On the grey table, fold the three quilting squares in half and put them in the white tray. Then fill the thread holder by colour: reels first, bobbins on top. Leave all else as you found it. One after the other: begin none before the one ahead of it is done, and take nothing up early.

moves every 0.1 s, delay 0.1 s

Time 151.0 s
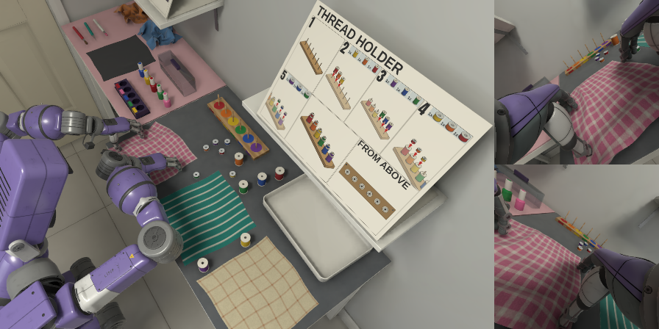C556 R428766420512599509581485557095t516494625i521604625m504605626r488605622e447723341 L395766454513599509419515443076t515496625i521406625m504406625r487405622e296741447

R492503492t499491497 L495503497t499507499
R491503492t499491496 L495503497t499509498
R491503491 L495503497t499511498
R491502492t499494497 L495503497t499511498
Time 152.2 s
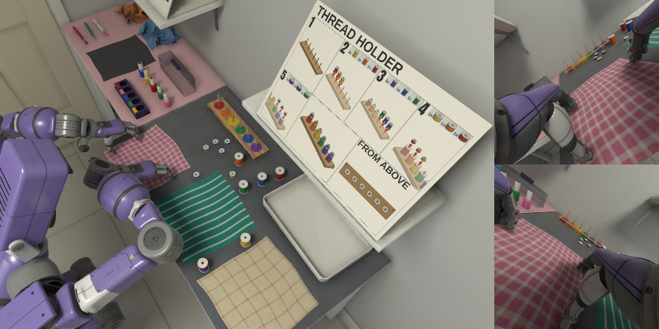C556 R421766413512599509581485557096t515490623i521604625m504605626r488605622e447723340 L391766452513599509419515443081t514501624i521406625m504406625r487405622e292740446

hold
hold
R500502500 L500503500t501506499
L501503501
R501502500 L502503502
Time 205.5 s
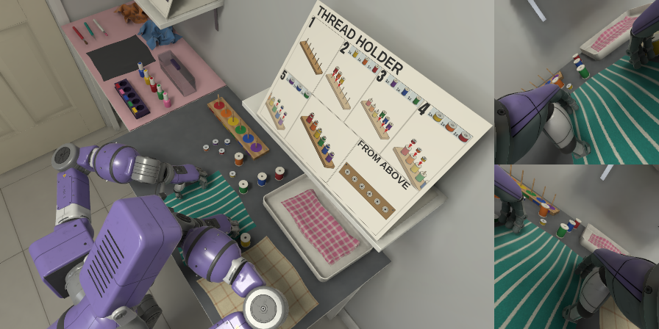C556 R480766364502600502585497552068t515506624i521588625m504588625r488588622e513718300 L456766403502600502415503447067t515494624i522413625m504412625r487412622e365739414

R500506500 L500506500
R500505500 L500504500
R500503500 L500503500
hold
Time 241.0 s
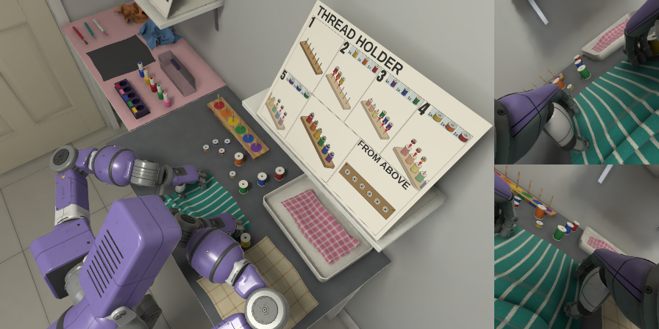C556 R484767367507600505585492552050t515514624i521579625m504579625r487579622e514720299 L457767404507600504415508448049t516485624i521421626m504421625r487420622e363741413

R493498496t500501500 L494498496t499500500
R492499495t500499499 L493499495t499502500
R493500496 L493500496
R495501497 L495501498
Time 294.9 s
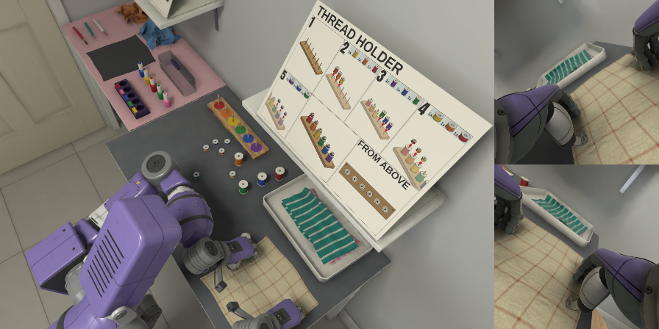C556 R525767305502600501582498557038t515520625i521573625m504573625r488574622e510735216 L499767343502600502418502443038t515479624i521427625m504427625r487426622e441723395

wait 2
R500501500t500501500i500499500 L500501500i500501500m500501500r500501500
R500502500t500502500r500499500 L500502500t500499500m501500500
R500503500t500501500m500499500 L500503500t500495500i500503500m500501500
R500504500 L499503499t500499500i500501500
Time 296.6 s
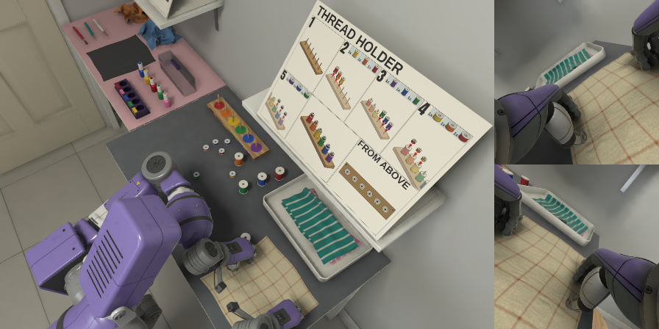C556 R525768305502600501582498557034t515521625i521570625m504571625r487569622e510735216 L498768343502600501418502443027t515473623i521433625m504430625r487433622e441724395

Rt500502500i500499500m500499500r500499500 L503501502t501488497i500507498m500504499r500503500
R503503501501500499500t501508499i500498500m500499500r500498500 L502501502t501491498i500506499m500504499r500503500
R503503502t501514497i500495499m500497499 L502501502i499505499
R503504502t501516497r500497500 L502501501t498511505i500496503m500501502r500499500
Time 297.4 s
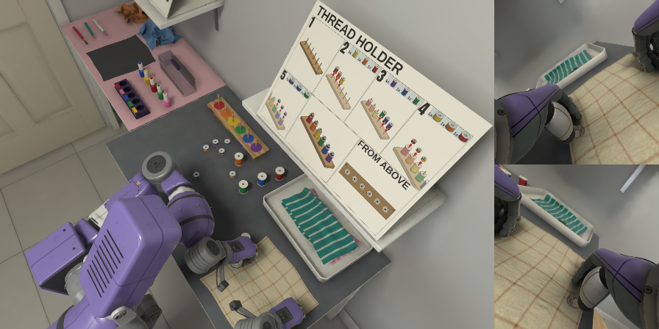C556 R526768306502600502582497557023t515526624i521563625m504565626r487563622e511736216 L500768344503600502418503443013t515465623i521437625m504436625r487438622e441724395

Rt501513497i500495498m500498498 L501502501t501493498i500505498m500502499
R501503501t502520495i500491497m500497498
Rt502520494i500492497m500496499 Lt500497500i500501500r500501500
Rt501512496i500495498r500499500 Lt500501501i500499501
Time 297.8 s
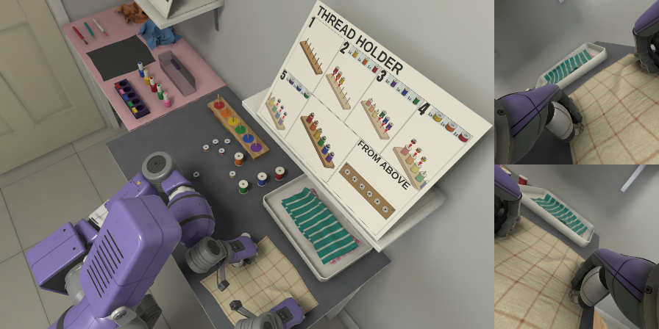C556 R527768306502600501582497557004t516540621i521556623m504562623r487560622e511736217 L501768344503600502418503443005t516460622i521442623m504438624r487442622e441725395

Rt498489505i500507503m500502502r500503500
Rt499491504i500505502m500502501r500499500 Lm500500501r500501500
Rt500501500i500499500m500499500r500497500 Lt499503501
Rt501507498i500495499m500497500r500495500 Lt499504501i500498501
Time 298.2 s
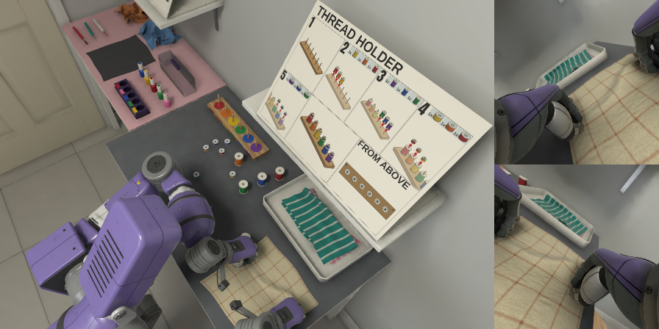C556 R527768306502600502582497557007t515539622i521559624m504562624r487560622e511736217 L501768344503600502418503443005t516460623i521442624m504438624r487442622e441724395

Rt500503500i500497500m500498500 Lr500501500
Rt499490503i500506502m500501501r500505500 Lt499504501
hold
Rm500502501
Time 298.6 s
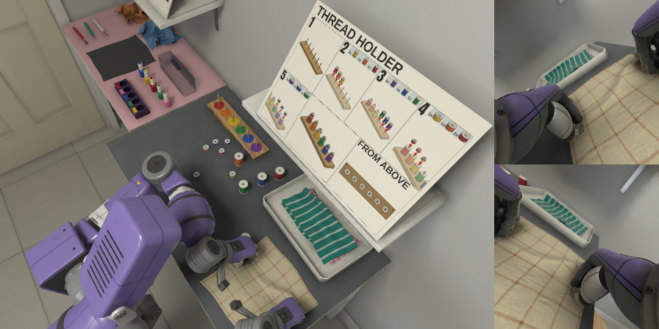C556 R527768306503600502582497557006t515539623i521558625m504561625r487560622e511736217 L501768344503600502418503443007t516461623i521442625m504438625r487443622e441724395

Rt500492502i500504501
Rt500491502 Lt499504501
Rt499490502i500503501
Rt499490502m500501501
Rr500499500
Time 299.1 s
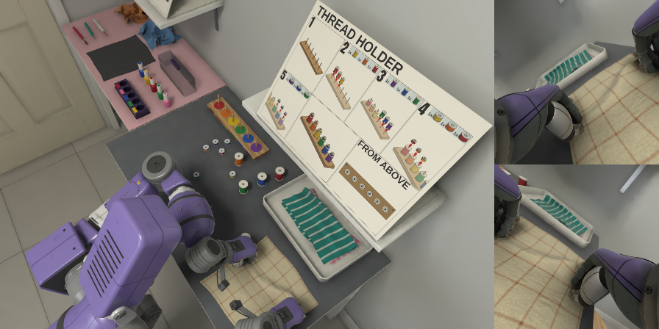C556 R527768306503600502582497557012t515535623i521561625m504562625r487563622e511736217 L501768344503600502418503443007t516462623i521441625m504438625r487443622e441724395

R500500500t500494502i500501500m500499500 L500500500r500499500
R501498500 L501497501t499505501i500498500r500497500
R501495500 L502494501m500501500r500496500
R502492501500500499500t500496501m500501500r500501500 L502492501t500504500i500498500m500500501r500495500
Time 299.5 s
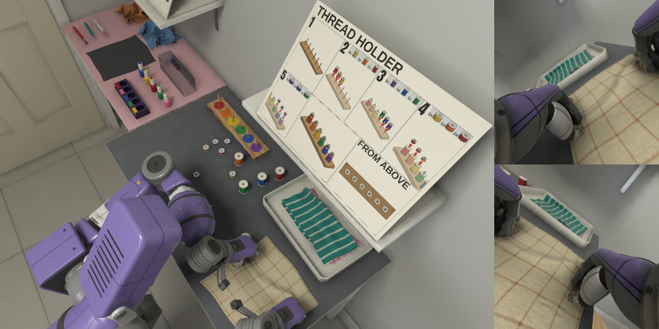C556 R527767306502600502582497557017t515530625i521562625m504562625r487562622e511736217 L501767345503600502418503443012t515465624i521440625m504438625r487442622e441724395

R502493501t500501500m500501500 L501493500t500503500
R502496501t500502499 L501495499m500499500
R501497501501500500500t500500499i500503500m500503500r500503500 L501497499501500499500t500503501i500497501m500497500r500497500
R501497501t500501499i501500500m500499500r500500499 L500498499t500501501i500498501m500499500r500499500
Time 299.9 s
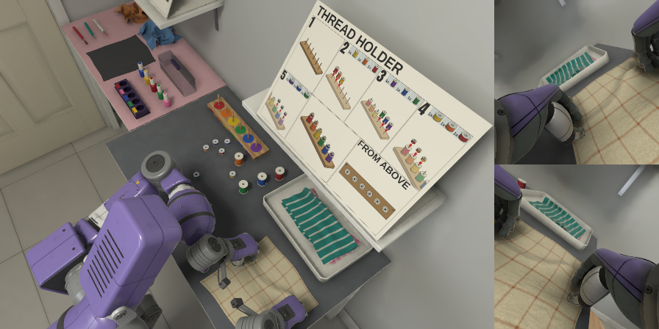C556 R528765307503600502582497557017t515530625i521562625m504563625r487563622e511735218 L501765344503600502418503443016t515469624i521438625m504438625r487437622e441723395

R501497500t500496500i500505500m500505500r500505500 L500498499t500506500i500494500m500494500r500494500
R501498501500500499500t500498500i500502500m500502500r500502500 L500498498t500502500i500498500m500498500r500498500
R501498501t500494500i500505500m500506500r500506500 L501498498t500504500i500496500m500496500r500496500
R501498501i500504500m500504500 Lt500503500i500497500m500497500r500497500
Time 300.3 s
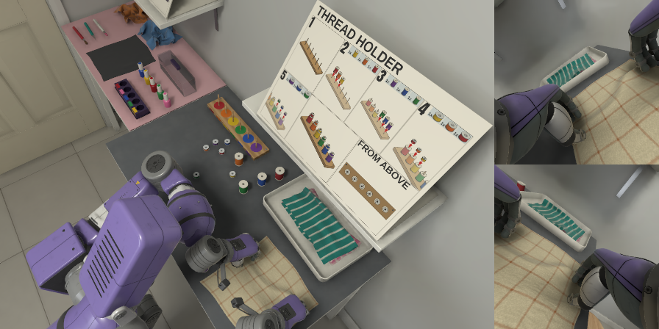C556 R528764307504600503582495557023t515528624i521566625m504566625r487566622e511735218 L501764344504600503418504443025t515473624i521433626m504433626r487433622e441722394

Rt500495500i500505500m500505500r500505500 L500499499t501505500i500495500m500495500r500495500
R501499501t500496500i500505500m500505500r500504500 L500499499501500499500t501505500i500494500m500495500r500494500
Rt500496500i500504500m500504500r500504500 L500499499i500496500r500496500
R501499501t500496500i500504500m500504500r500504500 L500500499t500503500i500497500m500497500r500497500
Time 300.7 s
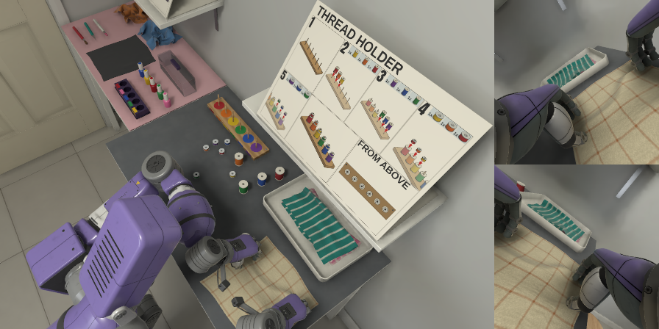C556 R529763307504600502582495557036t515522624i521572625m504573625r487573622e512735218 L502763343504600503418505443036t515478624i521427626m504428626r487427622e442722394

Rt500495500i500504500m500504500r500504500 L500500499t500504500i500497500m500496500r500497500
R502500501i500504500m500504500r500504500 Lt500504500i500496500m500495500r500496500
Rt500496500i500504500m500504500r500504500 Lt500505500i500496500r500496500
R502500501i500503500m500504500r500504500 L500500499t500503500i500497500m500497500r500496500
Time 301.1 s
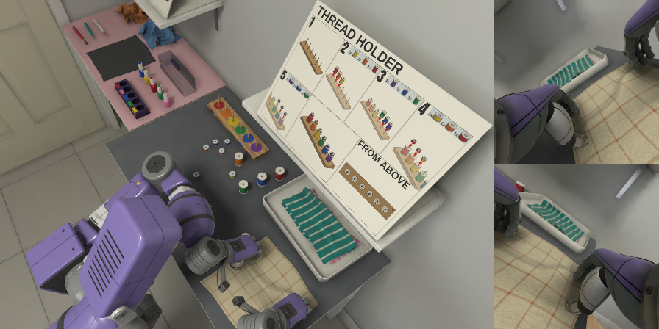C556 R529763308504600503582495557046t515517624i521577625m504578625r487578622e512734219 L502763343504600503418506443044t515482624i521423626m504423626r487423622e442722393

R502500501t500495500i500504500m500504500r500504500 Lt500504500i500496500m500497500r500496500
R502500501m500504500r500504500 Lt500503500m500496500r500496500
R501501501t500495500i500504500m500504500r500504500 L501500500499500501500t500505500i500496500m500496500r500496500
R501501501t500496500m500503500r500503500 Lt500504500m500496500
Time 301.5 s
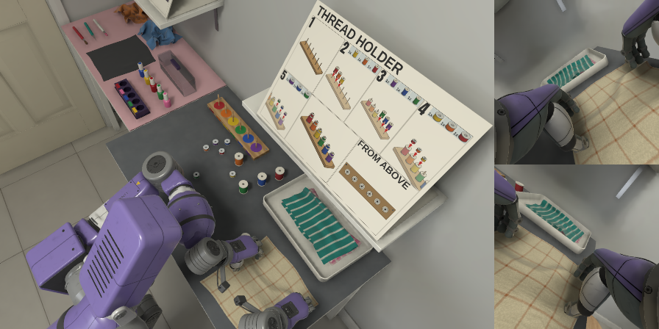C556 R530763308504600503582495557055t515512624i521582625m504583625r487583622e512734219 L502763343504600503418505443053t515487624i521419626m504418626r487418622e442722393

R502501501t500495500i500505500m500504500r500504500 L500501499t500505500i500496500m500496500r500496500
R502500501t500495500i500503500 Lt500505500i500498500m500497500
R501500501t500496500i500505500m500504500r500505500 Lt500505500i500495500m500496500r500496500
R501501501t500495500i500504500m500503500r500502500 Lt500505500
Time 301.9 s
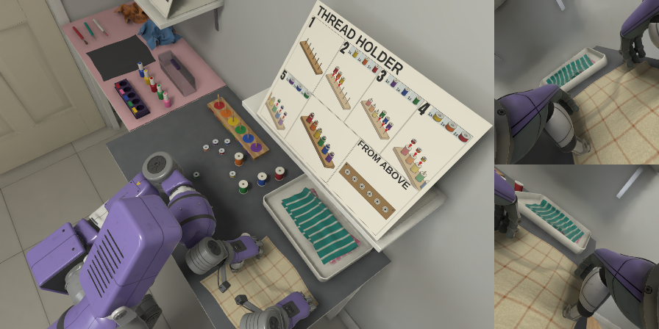C556 R530763308504600502582495557065t514506624i521586626m504587625r487587622e512735219 L502763343504600503418504443063t515493625i521415626m504414626r487414622e442722393

R501501501t501495500i500505500m500505500r500505500 L500501500t500505500i500494500m500495500r500495500
R501501501500500501500t501494500i500506500 Lt500506500i500494500m500494500r500493500
Rm500505500r500506500 L500502500499500501500
R501501500t500492500i500508500m500509500r500510500 L501503500
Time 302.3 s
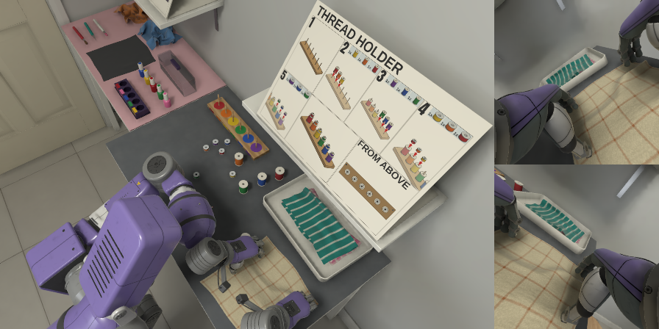C556 R531763309503600502582496557078t515500624i521594626m504592626r487592622e513735220 L502764343503600502418504443077t515499625i521407626m504407626r487407622e442722393

R501502500t500489499i500511499m500513500r501510500 L501504500
R501504500499500501500r500508500 L500506500
R500507500r500505500 L500507500500500501500
R500509500499500501500 L500507501e500500500
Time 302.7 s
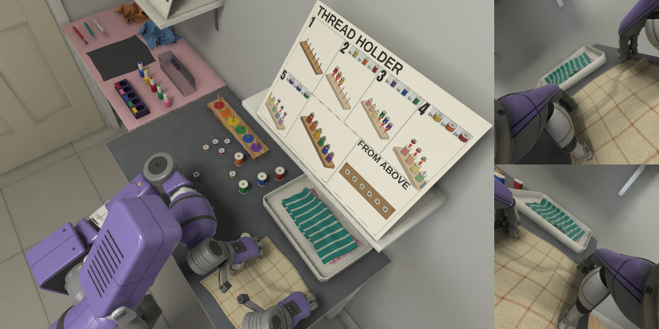C556 R531765309502600502582497557096t515489623i521605624m504605626r487604622e513735220 L502766343502600502418503443080t515501625i521406626m504406626r487405622e442723393

R500509500 L500506500
R500507500 L500504500
R500504500 L500502500499500500500
hold
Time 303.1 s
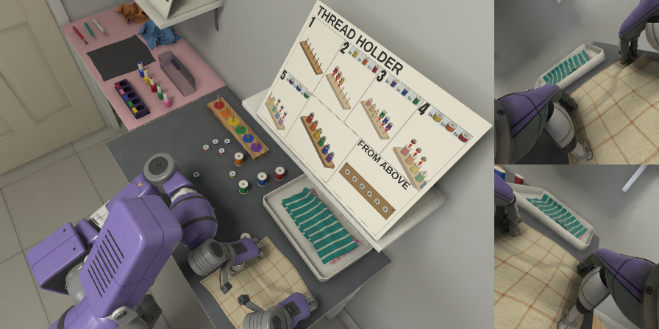C556 R531768309502600501582498557096t515489623i521605624m504606626r487606622e513736220 L502768343502600501418502443080t514501624i521406626m504406626r487405622e443724393

hold
Rt500501500i500499500m500499499r500499500
Rm500499500 Lt501500500
hold
hold
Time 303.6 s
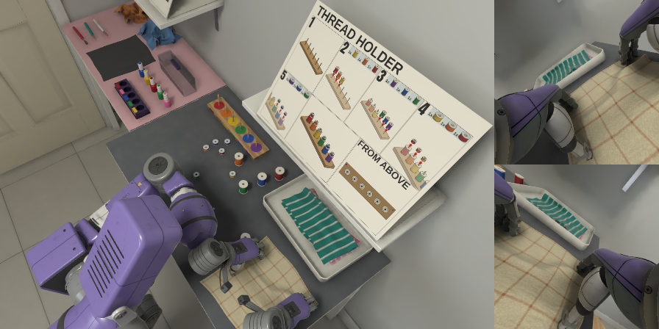C556 R531768309502600501582498557096t515489623i521604625m504605625r487605622e513736220 L502768343502600501418502443079t514501625i521406626m504406626r487405622e442724394

hold
hold
Lm501500500
Lm501499499
hold
Lt501499500
Rm501499500 Lm499500501
Rt500502500 L500501500
hold
Rt500502500 Lm500501500
Rt500503500 Lt502500500
Rt500503500
hold
Rt500502501
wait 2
Rr500501500 Lm499501500
Rm499500500 Lt502499500
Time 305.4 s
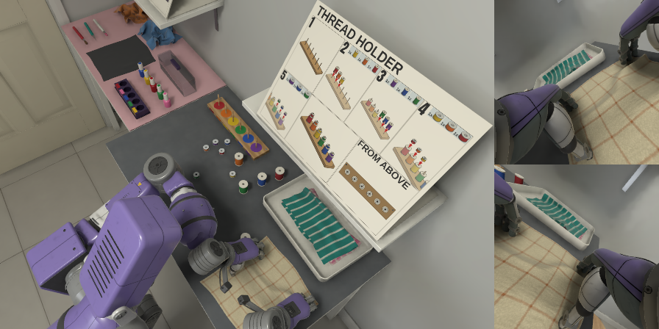C556 R531768309502600501582498557096t515493624i521604624m505605625r487605622e513736220 L502768343502600501418502443080t515501624i521406626m504406625r487405622e442724394

hold
hold
R500501500 Lm500501500
hold
R500501500500500500500
Rt501500500
hold
Lt501499501
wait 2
Rm500500501
hold
Lt500497500i500501500m500501500r501505500
Lt500493500i500503500m500503500r501506500
Lt500492501i500504500
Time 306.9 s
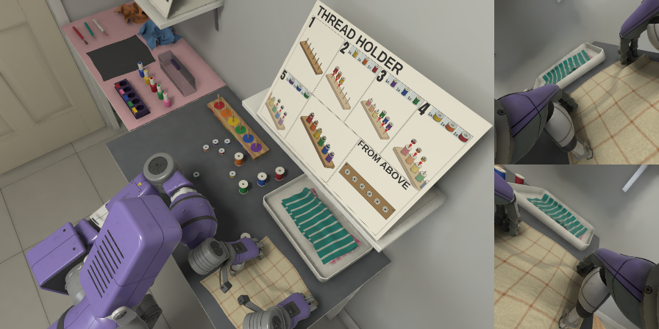C556 R531768309502600501582498557096t515493624i521604624m504605626r487606622e513736220 L502768343501600501418501443079t515500625i521407626m504406625r487406622e442724394

Rm501500500 Lm500503500r500503500
Rm501500499 Lt500495500r500502500
Lt500497500i500499500
Rt501500500 Lt500498500r500501500
Lr500502500
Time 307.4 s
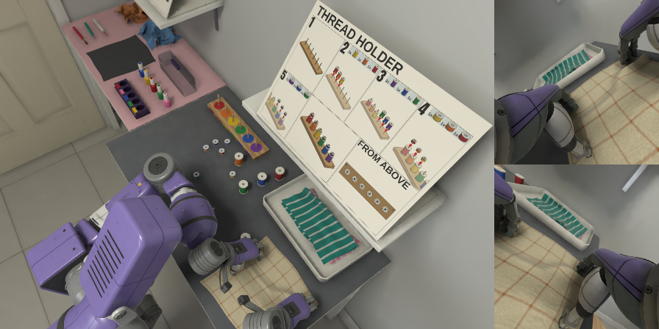C556 R531768309501600501582498557096t515494624i521604624m505605625r487606622e513736220 L502768343501600500418501443073t515498625i521410626m504410625r488412622e442724394

hold
Lt500499500
Rm499500500 Li500499500
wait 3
Rm500500501 Lt500499500
hold
Rt501502501i500499501m500496501r500497500
R500501500t501501500m500498500r500498500 Lm500499500r500499500
R499501499t501502501i500498501m500495500r500496500 L500501500r500497500
R498501499t501503501i500497501m500495500 L499501499m500498500r500494500
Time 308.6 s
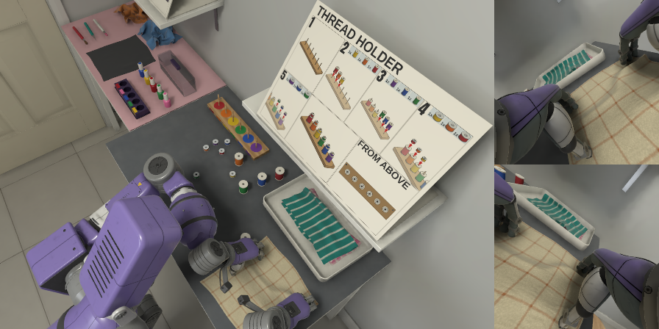C556 R531768309502600501582498557095t515494624i521604625m504604626r487604622e513736220 L502768343501600501418502443075t515499624i521409626m504410625r488414622e442724394

R498501499t501503502i500498500m500498500r500500499 Lt501500500i500499500m500499500r500496500
R497501498t500501501i500497500m500496500r500497500 Lt500498500m500501500r500501500
R497502498i500499500m500499500r500495500 L499501499t501493500i500503500m500503500r500505500
R497502498t500506500i500497501m500498500 L498501499t501486500i499507500m500505500
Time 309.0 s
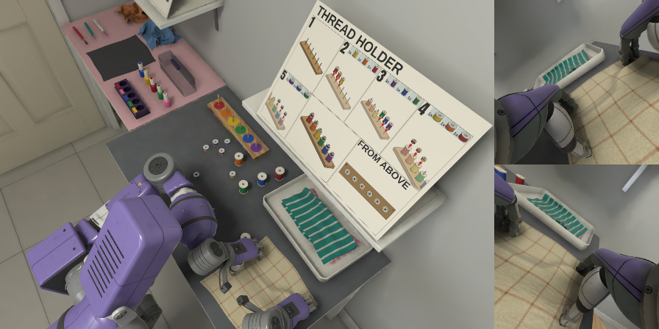C556 R530768308501600501582498557087t515498626i521600626m504600625r487601621e513736219 L501768342501600501418502443074t515498624i521408626m504409625r488410622e442724394

R496503498t500514500i499493502m500497500 Lt501479499i499511500m500507499
R496503497t501518500i499491502m500495500 L499501499t501479499i500510500m500508500r500503500
R497502497t501517500i500492501m500495500r500498500 Lt500503500i500499500m500500501r499500500
R498503498t501516499i500494500m500496500r500497500 L499502499t500512500r500499500
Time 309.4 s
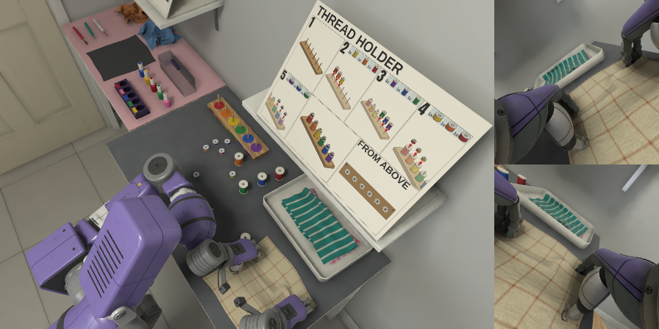C556 R528768307501600501582499557075t514505626i521593627m504596625r487597622e512736219 L500768342501600501418502443049t515482624i521419626m504417625r488414622e442724393

R498503499t501514499i500495500m500496500r500496500 Lt500510500i500500499m500501500r500503500
R498503498t501514499i500496500m500496500r500496500 L499502499501500500500t500512500i500500499m500500499r500501500
R498503498t501514498i500495499m500495500r500495500 L499502499t500509500i500501500m500501500r500501500
R498503498501500499500t501514498i500494499m500495500r500495500 L498502498
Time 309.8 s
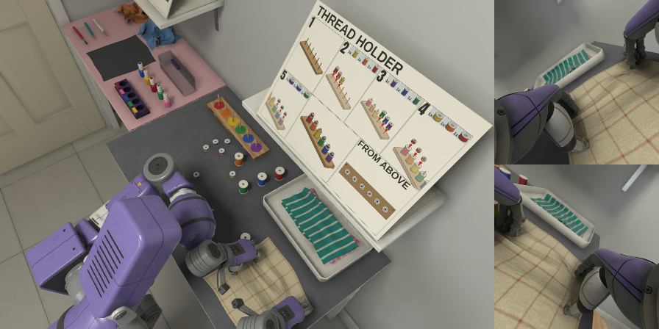C556 R527768306501600501582499557062t515512625i521587628m504591625r487593622e511736218 L500768342502600501418502443056t515488624i521417625m504416625r488416622e443724393

R499503499t501516497i500492498m500493499r500494500 Lt500506500
R499502499t502516497i500491498m500491499r500491500 L498502499t500502500m500501500r500501500
R499502499t501516497i500490498m500489499r500489500
R499502499500500499500t501507499m500491500r500489500 L499502499
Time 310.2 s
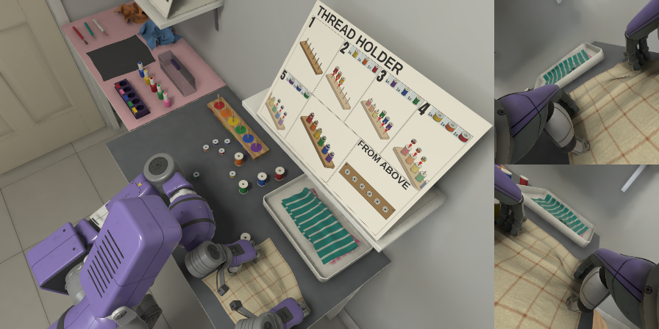C556 R526768306501600501582498557040t515526623i521578625m504583625r488585622e511736217 L500768341502600501418502443058t515490624i521417626m504416626r488416622e443724393

R499501499t500500501i500497500m500492500r500491500
Rt499496501m500494500r500493500
Rt499495501r500495500
Rt499495501i500501500m500497500r500499500
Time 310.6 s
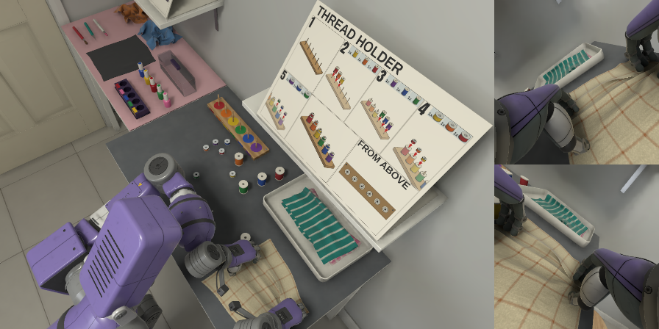C556 R526768305502600501582497557028t516531623i521572625m504576625r488572622e510736216 L500768341502600501418502443057t515489624i521417626m504417626r488417622e443724393

Rt500491501i500504500m500501500r500505500
Rt500486502i500507501m500504501r500509500
Rt500485501m500505500r500509500 Lt501502501
Rt499485501m500504500
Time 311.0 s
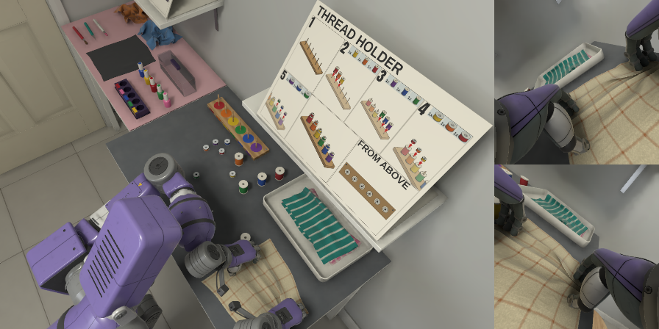C556 R526768305502600501582497557035t516526623i521576625m504577625r488575622e510736216 L500768341502600501418502443057t515489624i521417626m504417626r488417622e443724393

Rt499485501
Rt499487501 Lt501503500
R499502499t500487500
Rt500488500
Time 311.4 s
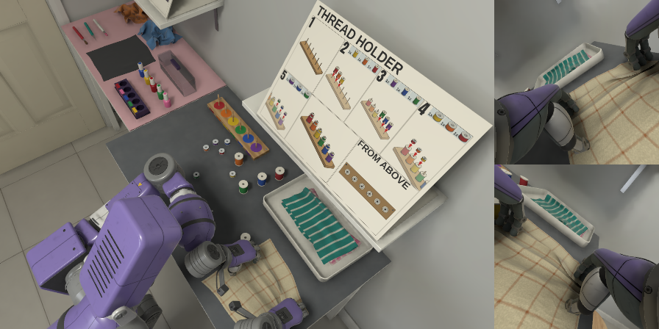C556 R526768305502600501582497557048t515517624i521579626m504580625r487580622e511736216 L500768341501600501418502443057t515489625i521417626m504417626r488417622e443724393

Rt500489500
hold
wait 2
R500502500t500489500i500505499m500503500r500504500
R501502501i500504499 Lt502503500
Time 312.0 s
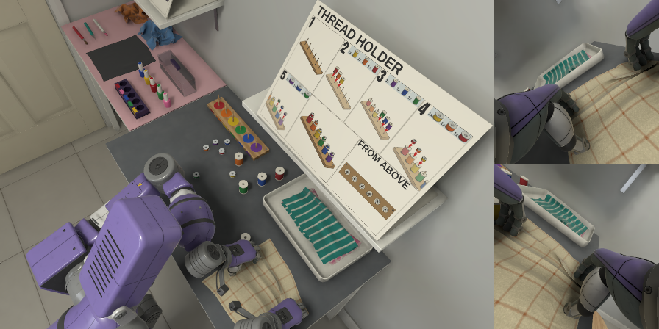C556 R526768305502600501582498557053t515512624i521579626m504581625r487581622e510736216 L500768341501600501418502443057t515489625i521417626m504417626r488417622e443724393

Rt500486500i500507500m500506500r500506500 Lt502503499
R501502501t500489499i500503500m500503500r500503500
R502502501t500486499i500506500m500506500r500506500 L499502499
R502502501m500505500 Lt502503500
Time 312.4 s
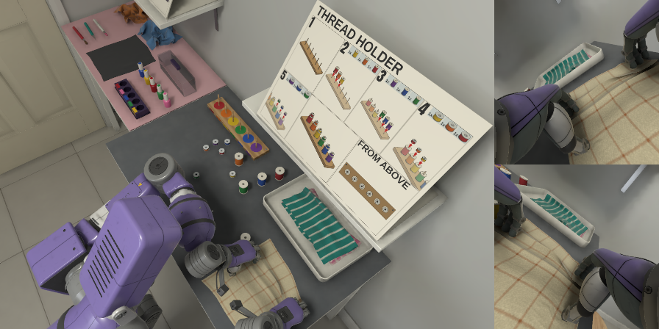C556 R527768306502600501582498557068t515502624i521586625m504586625r487587622e511736217 L500768341501600501418502443057t515489624i521417626m504417626r488417622e443724393

R502502502t500488498i500506500m500506500r500506500
R503502502500500500500i500505500m500505500r500505500
R503501502t501492498i500504500m500505500r500504500
R503501502i500504500m500508500r500504500 Lt502503501
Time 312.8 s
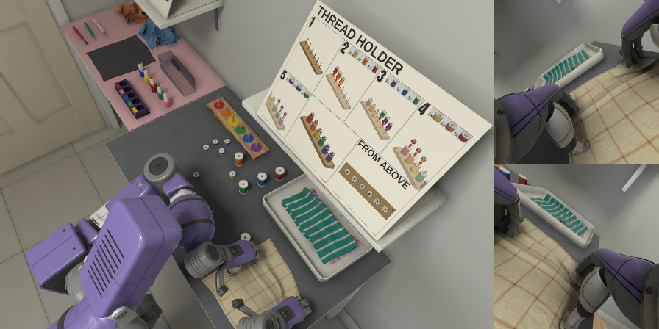C556 R528768307502600501582498557086t515491623i521593625m504590625r487594622e511736218 L499768341502600502418502443057t515489624i521417626m504417626r488417622e443724393

R503501502t500505501m500509500
R503501502t500507502i500503500m500509500r500503500
R503501502m500508500 Lt501504501
R503501502i500502500m500506500r500502500e501496502 L500502500
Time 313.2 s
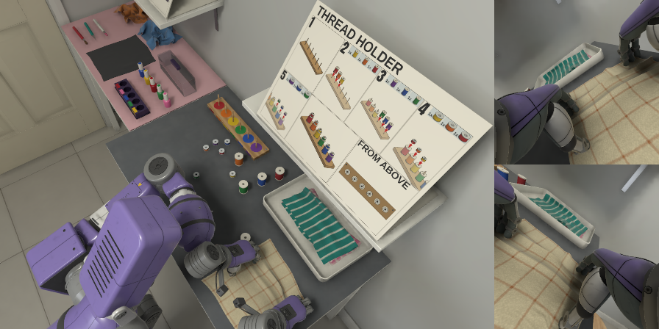C556 R529768307502600501582498557091t515492623i521597625m504599625r487598622e512736218 L499768341502600501418502443057t515489624i521417626m504417626r488417622e443724393

Rt500504501
R502501501
R502501501t500505502m500499501 Lt501504500
hold
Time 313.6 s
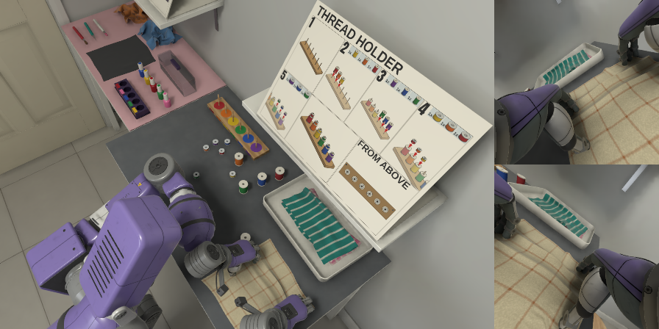C556 R529768308502600501582498557093t515492623i521599625m504602625r487599622e512735219 L500768341502600501418502443057t515489625i521417626m504417626r488417622e443724393

Rt501506502m500499501
R501501500t501505501i500499500m500501500r500499500 Lt501504499
R501500500501500499500t500508502i500496501m500499500r500496500
R500498500502500497500t500513502i500493501m500497500
R500496500502500496500t500516502i500492501m500496500 Lt501504500
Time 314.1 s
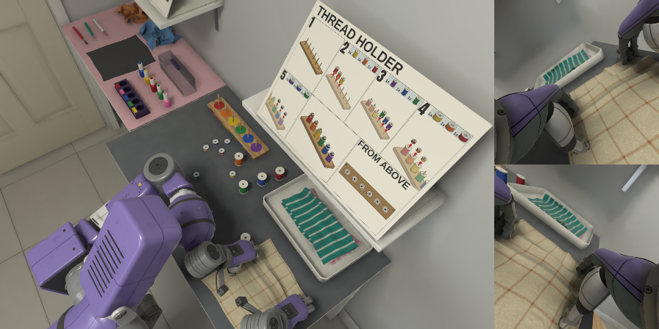C556 R530768308502600501582498557091t515493624i521597626m504601626r487598622e512735219 L500768341501600501418502443057t515489624i521417626m504417626r488417622e443724393

R500496500503500496500t501516502i500494501m500496500
R500498499t500493498i500506499m500500499r500503500
R499499499501500499500t500490498i500506499m500499500r500501500
R498500499501500499500t500493499i500502499r500496500
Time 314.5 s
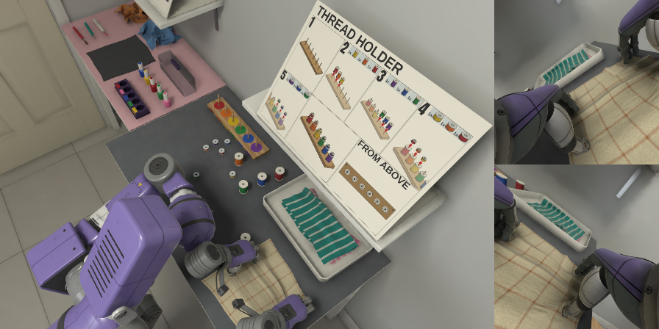C556 R530766308506600505582492557073t515506626i521592627m504597625r487596622e511736217 L500768341501600501418502443058t515490624i521417626m504417626r488417622e443724393

R498500499t500498499i500500499m500498500r500499500
R498500498t500501500i501500500m500499500r500496500
R497500498t500508501i500497501m500498500
R496500498500500499500t500503500i500495500m500496500r500496500
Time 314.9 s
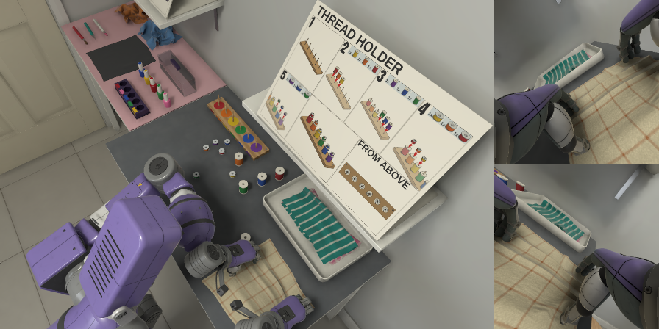C556 R529766307507600505582491557082t515499625i521595625m504596625r487594622e510736216 L500768341502600501418502443058t515490624i521417626m504417626r488417622e443724393

R497500498t500505500i500496500m500495500r500496500
R497500497t500500499i500498499m500495500r500496500 Lt501503501
R497500497t500503499i500496500m500495500r500495500
R497500498i500496500m500495500r500495500
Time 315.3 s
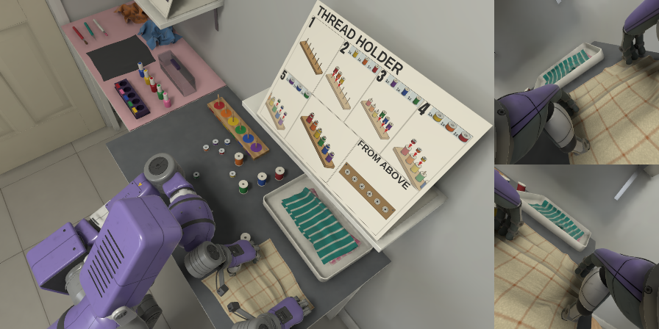C556 R528766307508599506582490557072t515504625i521590626m504591625r487589622e510736215 L500768341502600501418502443058t515490624i521417626m504417626r488417622e443724393

R497501499t500504500i500495500m500495500r500495500
R497501498t500505500i500495500m500495500r500496500
Rt500505500i500495500m500495500
R499500499t500504500
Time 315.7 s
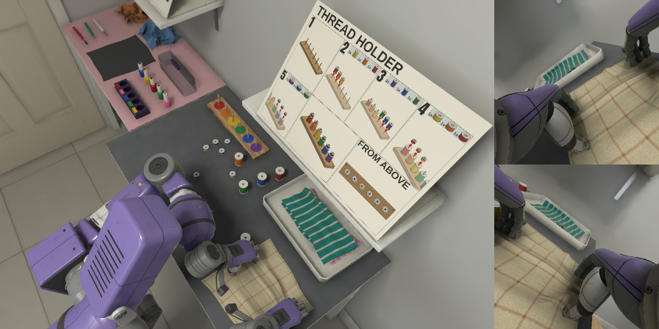C556 R526767306508599506582490557061t515508624i521584625m504584625r487583622e509736214 L500768341501600501418502443057t515489625i521417626m504417626r488417622e443724393

Rt500504500i500497500r500495500
Rt500501500m500498500r500499500
Rt500504500i500497500r500496500
R500502500500500501500t500501500i500500499m500499500r500502500 Lt501504500
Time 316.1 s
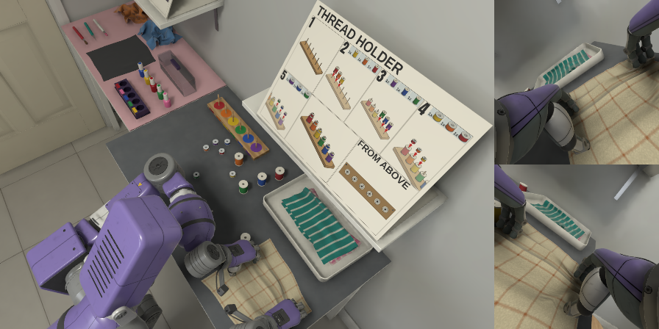C556 R526766305508600506582490557052t515513624i521580625m504580626r487579622e509736214 L500768341501600501418502443057t515489625i521417626m504417626r488417622e443724393

R500503500499500502500i500501500
R501504500497500504500r500502500
R501504501497500504500 Lt500504499
hold
